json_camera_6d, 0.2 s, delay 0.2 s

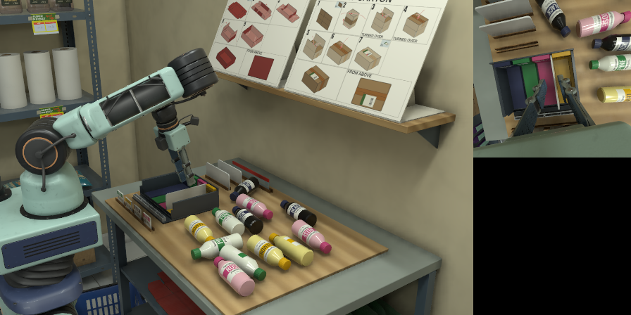R -158 61 1624, 23 84 50, 64 25 -73, 30. Base. Camera 726, -1 -94 -34
{"arm": {"position": [-0.158, 0.061, 1.624], "rotation": [0.731, -0.488, 0.477, 0.641, 0.251, -0.725], "gripper": 0.030}, "base": [0.000, 0.000, 0.000]}

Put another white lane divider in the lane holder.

{"arm": {"position": [-0.120, 0.026, 1.683], "rotation": [0.305, -0.687, 0.660, 0.941, 0.113, -0.318], "gripper": 0.030}, "base": [0.000, 0.000, 0.000]}
